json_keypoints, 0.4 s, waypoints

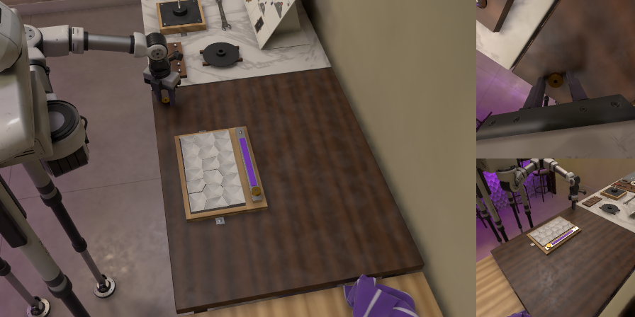R 546 350 16, 1 0 -100, 73 -68 1, 41. Base. Camera 413 -822 1154, 20 59 -78, 95 -31 0
{"arm": {"points": [544.4, 349.8, 136.2, 523.4, 370.7, 16.0, 568.3, 328.9, 16.5]}, "base": [0.0, 0.0, 0.000]}

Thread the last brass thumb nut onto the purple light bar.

{"arm": {"points": [544.6, 349.6, 135.2, 538.2, 356.9, 15.2, 553.9, 342.4, 15.3]}, "base": [0.2, 0.2, 0.000]}
